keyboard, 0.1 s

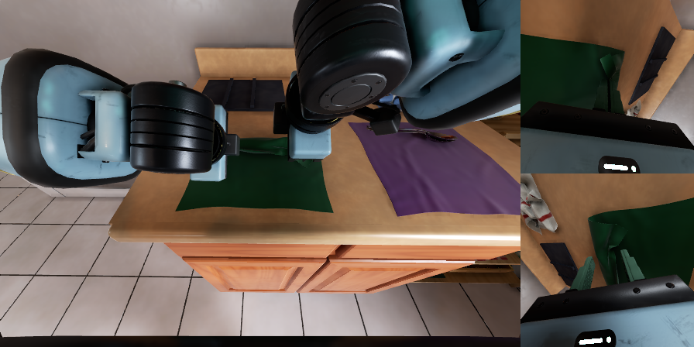R 66 210 267, 2 84 55, -2 55 -84, 48. L -79 244 286, 0 70 72, 4 -71 70, 2. Base. Head 0 49. Camera 1168, 0 75 66, 100 0 0

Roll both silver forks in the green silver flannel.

R> a1 r5 w2 k3 z8 L> x2
